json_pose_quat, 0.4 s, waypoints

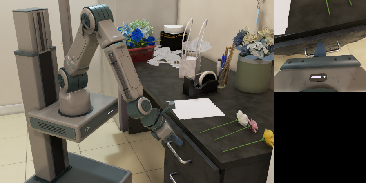R 603 -68 114, 55 43 -72, 61 -79 0, 0. Camera 892 -987 711, -42 83 -38, 89 45 -1
{"arm": {"position": [0.603, -0.068, 0.114], "rotation": [0.123, -0.877, -0.298, -0.355], "gripper": 0.000}}

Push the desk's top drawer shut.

{"arm": {"position": [0.621, -0.048, 0.114], "rotation": [0.124, -0.876, -0.297, -0.359], "gripper": 0.002}}
